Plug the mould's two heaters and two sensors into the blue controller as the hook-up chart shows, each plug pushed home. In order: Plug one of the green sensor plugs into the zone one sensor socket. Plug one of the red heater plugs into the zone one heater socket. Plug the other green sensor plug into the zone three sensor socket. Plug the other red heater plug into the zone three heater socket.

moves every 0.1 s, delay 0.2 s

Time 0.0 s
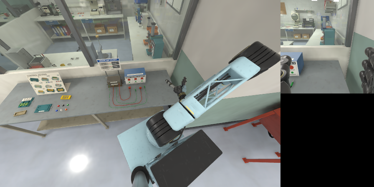C555 R590680418493508599600503507152t500408676i530590678m500590678r470590678e621562338

hold
Ri500503499r500503499
Ri500513494r500513494
Ri500520490r500520490
Ri500528483r500528483
Ri500522485r500522485
Ri500512491r500512491
Ri500506494r500506494
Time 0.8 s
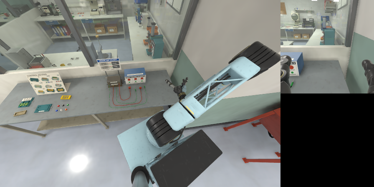C555 R590680418493508599600503507152t500407676i530615665m500590678r470615665e621562338

hold
hold
R493503502499500500500t500504500m500497500
R483509506496500499500t500507500m500493500
R471516512493500498500t500510500m500490500
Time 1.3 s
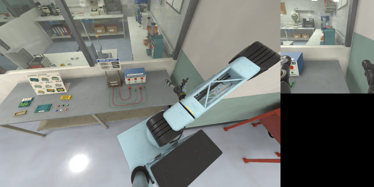C555 R590681418493508599600503507152t500407676i530620661m500590678r470620661e621562338

R461521516491500498500t500510500m500490500
R454524517490500498500t500510499m500490499
R452525517489500498500t500508499m500490499
R452526518489500497500t500507500m500489500
R452525519489500497500t500506500m500489500
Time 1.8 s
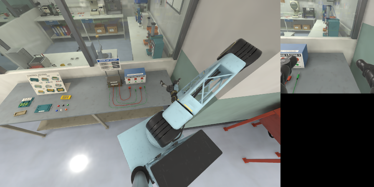C555 R572691424493522597600501507129t500422676i530619662m500575678r470619662e614565350

R452525519489500497500t500507500m500489500
R452525518488500497500t500507500m500489500
R452526518488500498500t500508499m500489500
R451525518489500498500t500508499m500488500
R452525518489500497500t500509500m500488498
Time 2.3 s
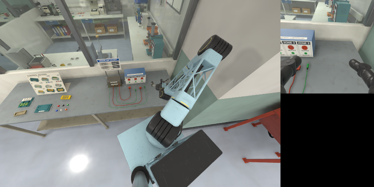C555 R547705434494540591600498508104t500431676i530619662m500558678r470619662e598569370

R451525518488500497500t500509500m500488492
R452525518488500497500t500509500m500489487
R452525518489500497500t500509500m500490485
R452526519489500497500t500509500m500496493
R452526519488500498500t500510496m500497495
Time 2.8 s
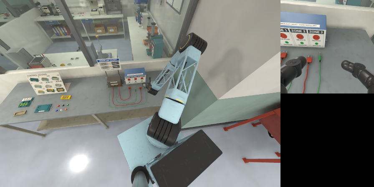C555 R522719444496557582600495508072t500443676i530619662m500539668r470619662e576573386

R451525519488500498500t500511491
R452524518489500497500t500512486
R452525518489499497500t500510488m500499499
R452526518489500497500t500509498i500504497m500492497r500504497
R452525519489500497500t500497502i500506495m500501500r500506495
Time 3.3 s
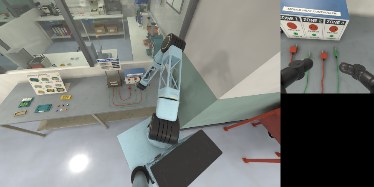C555 R497733453498572570599493510051t500460666i530619662m500534661r470619662e550578397

R452525519488500497500t500498497m500502500
R453526518488500498500t500499494
R453526518489500498500i500501499r500501499e443518502
R461530515492499498500
R472536510494499498500
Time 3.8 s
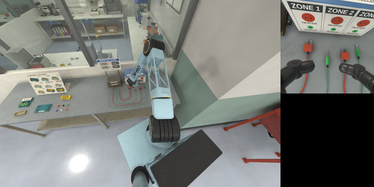C555 R473747463502584554599491512048t500463659i530625657m500534660r470625657e521585401

R486535505
R495527502499500500500
R501517500i500502498r500502498
R502509499500500500500
R501503500
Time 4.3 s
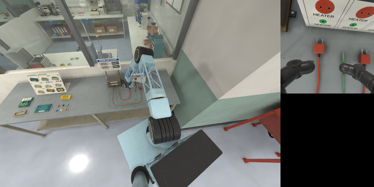C555 R462763466503588547599490513048t500463658i530623658m500534660r470623658e505599403

hold
hold
R500501501
R497507505
R494514510
R491520513
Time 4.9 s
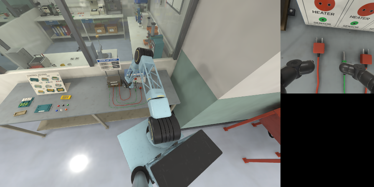C555 R462765467503588547599489513048t500463658i530623659m500534660r470623659e505601404

R490521516
R491522515
R492522513
R495522508
R498521503
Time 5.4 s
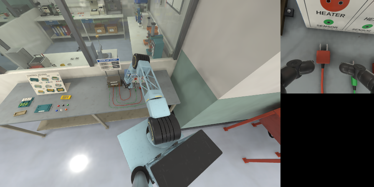C555 R458776474503588547599489513048t500463658i530623659m500534660r470623659e499612404

R500516501501499501500
R500510500
hold
R500501500500500500500
hold
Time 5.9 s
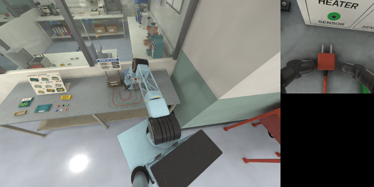C555 R457784476502588547599490514048t500463658i530623659m500534660r470623659e498622404

hold
R500499500t500501500i500502498m500498500r500502498
R500498500t500504500m500495500
hold
Rm500495500
Rt500505500m500495500
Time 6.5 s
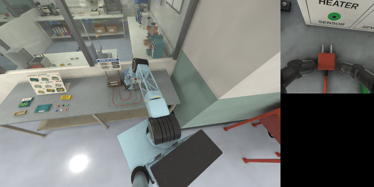C555 R457784476502588547599490514043t500465658i530622659m500531660r470622659e498622404

Rt500505500m500495500
Rt500505500m500495500
Rt500499500m500499500
Rt500505497i500501499m500490495r500501499
Rt500512494i500497502m500479489r500497502
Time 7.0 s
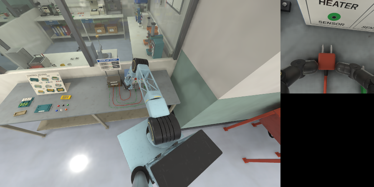C555 R457784476502588547599490514033t500470658i530622660m500526660r470622660e498622404

Rt500517491i500494505m500473484r500494505
R500499500t500517492i500492506m500475486r500492506
R500493500t500519492i500494504m500474487r500494504
R500486499500499499500i500496503r500495503
R497479496500495497500i500499501
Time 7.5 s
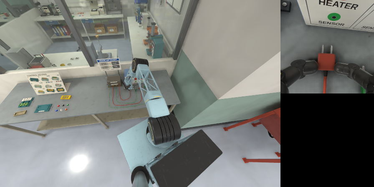C555 R457784476503588547599490514030t500471657i530612668m500523658r470612667e498622404

R492476490501492495500t500518491m500473486r500502499
R484483481501491495500
R478496472501492496500
R477505470500494496500
R479509474500495497500
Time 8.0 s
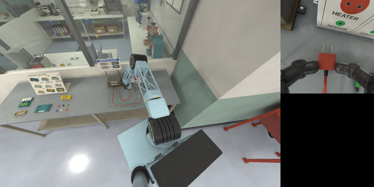C555 R453775470502587549596484524029t500471658i530608670m500524659r470606671e495612403

R486515483500496498500
R494519492
R499516499
R501510500
hold
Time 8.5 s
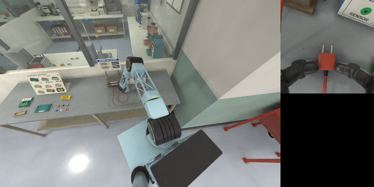C555 R445781461503587549593480531029t500471658i530608670m500524659r470608671e487616401

R500501500
hold
R500500500
hold
hold
Rt500514493m500479490
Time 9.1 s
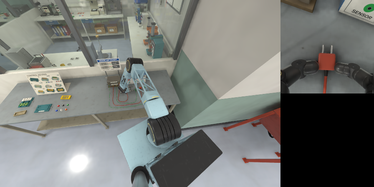C555 R445783461502587549593480531029t500471658i530608670m500524659r470608671e487618401

Rt500505498m500492498e501502501
R500499501t500499500m500499500
Rm500500499
R500500500t500499500m500500499
R500498499t500499500m500500499
R500489499t500497500m500502500
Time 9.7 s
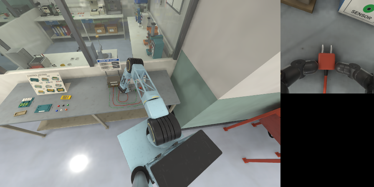C555 R445784461502587549593480531033t500470658i530608670m500526660r470608671e487619401

R502480500t500495500i500505496m500505500r500506496
R510474501500502500500t500497500i500508494r500507495
R521477500500504501500i500512490r500513490
R532486501501505502500i500511491r500510492
R540497502502506503500i500508493r500509493
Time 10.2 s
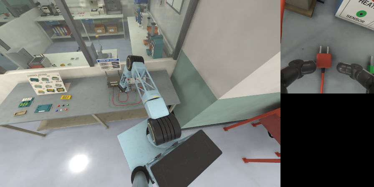C555 R447777461503587549593480530040t500466658i530612667m500530660r470611668e489612402

R543503502503506503500i500505496e541503510
R543503501503506503500r500505496
R542502501502506504500i500502499r500504497
R540502501502506504500
R532503501502505502500
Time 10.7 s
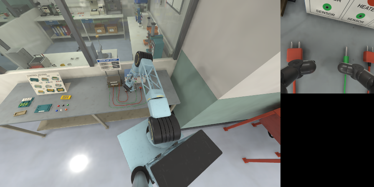C555 R466773461504585552597484519042t500466658i530624658m500531660r470622659e506609405

R521502501501503501500
R511501500501502501500i500502498
R505500500
R502500500
hold
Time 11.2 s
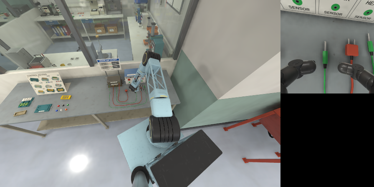C555 R481774462504584554599487512042t500466658i530623659m500531660r470624657e520610407

hold
R500506506t500503500i500502498m500499500
R499513510500499500500t500506500m500495500
R498517508t500506500
R499515504t500505500m500496500
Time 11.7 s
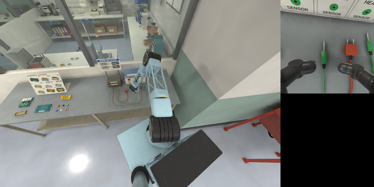C555 R481775463504584554599488511042t500466658i530623659m500531660r470624657e520611407

R500513501m500496500
R500511500t500503500
R499510499t500499499
R500507500t500505497i500499500m500489496r500496504
Rt500501500i500503497m500499501r500501500
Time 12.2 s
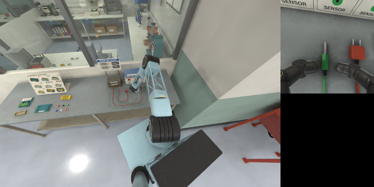C555 R481783465504584554598488512029t500472658i530622659m500525660r470624657e519618408

Rt500504499i500502498m500494498r500498501
Rt500500502i500505496m500505502r500501499
Ri500505496r500502498
Rt500500501m500500501r500504496
R499500500t500503501m500496501
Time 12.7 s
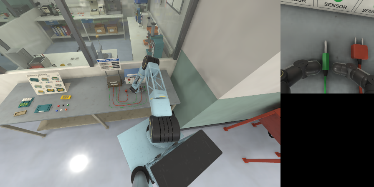C555 R481785465504584554599488512020t500476657i530620661m500519658r470621661e519620408

R498499500t500505500
Rt500505500m500495500
Rt500504500m500495500
Rt500503500m500495500
Rt500503500m500495500
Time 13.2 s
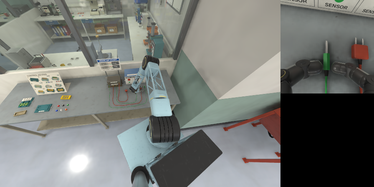C555 R480784465504584554599488512015t500479658i530625657m500518660r470620661e519620408

Rt500504500m500495500
Rt500499500m500499500
Rt500502498i500499501m500495497r500503497
Rt500505496i500495504m500491494r500499500
Rt500508495i500493506m500488492r500496503
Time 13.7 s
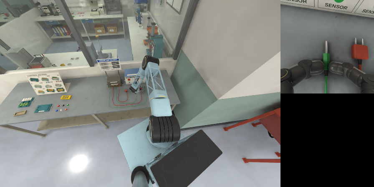C555 R480784465504584554598488512007t500482658i530625657m500513661r470620661e519620408

Ri500493506m500488493r500495504
Rt500507497i500492506m500489495r500496503
Ri500492506r500496503
Rt500508496i500492506m500488494r500496503
R500499500t500509495i500492505m500487493
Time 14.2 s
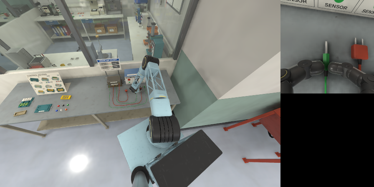C555 R480784465504584554598487512006t500482658i530617664m500511659r470613667e519620408

R500493500i500493504m500486492
R500485501t500510494i500497502m500485492r500497502
R496475503500500501500t500509495i500495503m500487493
R488471505499501502500t500506497i500494503m500492496r500498501
R474479511499501502500t500505497i500497502m500493497
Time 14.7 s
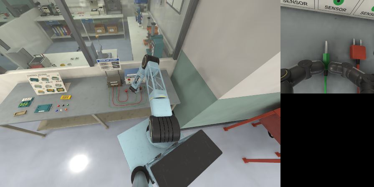C555 R480781465504584554598487512006t500482658i530606671m500511660r470609670e519617407

R462491516499502502500i500498501r500498501
R456498518499502502500i500498501r500497502
R459498518499501503500t500506497i500499500m500492496r500496502
R473498517i500499500m500491495e483508498
R486499515t500507496i500499500m500489494
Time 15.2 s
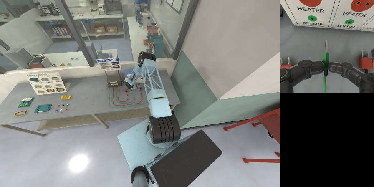C555 R466773471502585553599491510006t500482658i530601674m500511660r470606671e509611406

R495500510t500508496i500497501m500488493r500497501
R497500505t500505497i500496502m500492496r500496502
Ri500496502m500493496r500496502
Ri500497501r500496502
hold
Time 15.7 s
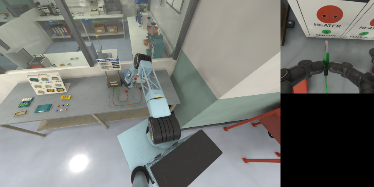C555 R458773478501585553599493510005t500483658i530597675m500511660r470600674e503613405

hold
Rt500506497i500501500m500492495r500498500
R500500502499501500500t500507496m500490494
R500501505498501500500m500489494r500499500
R500502506497501500500t500508496
R500502505497500500500i500499500
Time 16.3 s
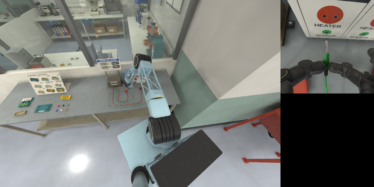C555 R458773478501585552599493509005t500483658i530595676m500511660r470595676e502613405

R499501506497500500500
R499501506497501500500
R499501506497501500500
R499501506
R499500506499500500500
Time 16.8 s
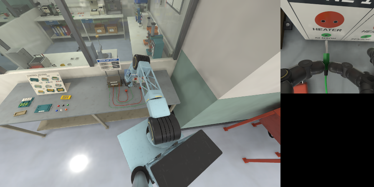C555 R458774481502588548599494508005t500483658i530594677m500511661r470595676e500615405

R499500505499500500500
R500500505
R500500506
R500500506
R499500505
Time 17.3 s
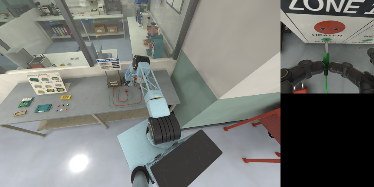C555 R457774484502589546599494508005t500483658i530594676m500511661r470595676e500616405

R499500506
R499500506m500488493
R499500506
R500499506t500509495m500486491
R500499506t500510494m500483490
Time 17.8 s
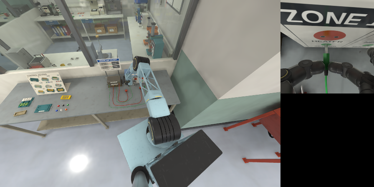C555 R457774487502589545599494508005t500483658i530594676m500512661r470595676e500619405

Rt500512493m500481488
Rt500513492m500479486
Rt500515491m500477484
Rt500512493m500481488
R501499500t500504498m500493497
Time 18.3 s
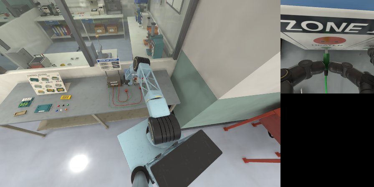C555 R457774489502589545599494508005t500483658i530594676m500511661r470595676e501619405

Rt500499500m500501500
hold
Rt500498500m500502500
Rm500502500
Rt500496500i500504498m500504500r500504498
Rt500494500i500516492m500507500r500515492
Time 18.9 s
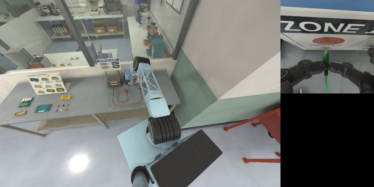C555 R457774489502589546599494508008t500482658i530594676m500513661r470595676e501619405

R500500499500501500500t500496499i500517491m500506499r500520489
R500502495503503501500t500499499i500516490r500519488e495499499
R501505492506505501500t500501500i500514490r500515489e494499498
R500507491507505501500t500501500i500513490r500510492e493502498
R501507494506504501500
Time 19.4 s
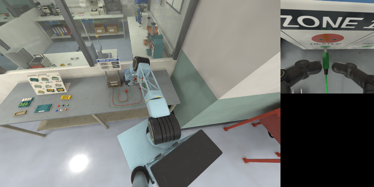C555 R457775487502588548600494505019t500477658i530612667m500519660r470616664e500619405

R501506496i500505496r500503497
R501502499r500502498
Ri500501499
hold
Rt500501500i500501499m500499500
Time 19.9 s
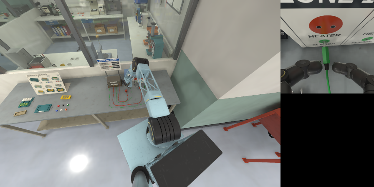C555 R457777485504585553600495500018t500478658i530624657m500520660r470624657e498621405

R500500499t500505500m500495500
R499501499
Rm500495500
Rt500504500m500495500
Rm500495500
Rt500504500m500495500
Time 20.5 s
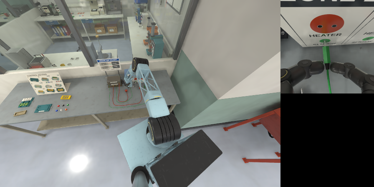C555 R457777485504585553600495500010t500482658i530623659m500515660r470624657e498621405

R500500502t500504497i500500499m500492495r500498502
R500500504t500510493i500497502m500482488r500494505
R500500506501500500500t500515489i500494505m500474480r500493506
R500499507t500517490i500493505m500473482r500492506
R500499509i500495504r500492506
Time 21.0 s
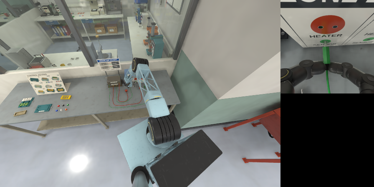C555 R457778486504585553600495501003t500485657i530618663m500511659r470621660e498621405

R500498510i500496503r500492506
R500498512i500499501r500492505
R500498514t500515491r500492505
R500498515i500499501r500492505
R500497516t500515492r500492505
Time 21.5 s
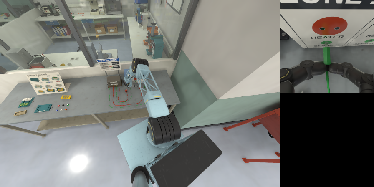C555 R456778487503584554600495501001t500486656i530609670m500511658r470609669e497622405

R500497515r500492504
Rr500493503
R501497505
R501498503r500496502
R501498501
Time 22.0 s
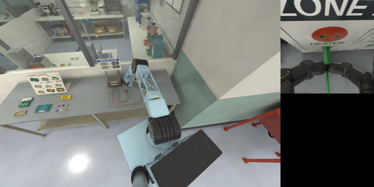C555 R456778489503584554600495501001t500486656i530607671m500511658r470597675e497623405

R501498499
hold
R501499500
hold
hold
R500500500t500514491i500503498m500476484r500502499
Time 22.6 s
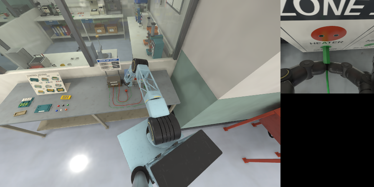C555 R457778489504584554600495501001t500486657i530606671m500510659r470594676e497623404

R500500499501500500500t500502497i500509494m500493493r500513493
Rt500485501i500516488m500515500r500521487
Rt500478502m500524501r500526483
Rt500477503m500526502r500519487
R499498499t500486502m500515501r500511491
R500491496t500494501i500505496m500505500
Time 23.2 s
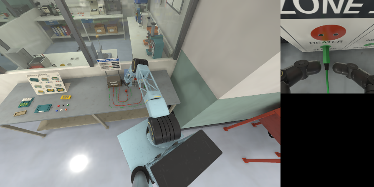C555 R457778489504584555600495501031t500472658i530619662m500526659r470618663e497623404

R502482490
R508476481r500505496
R515476474t500501499r500505496
R530484477499501499500
R542494483499501498500
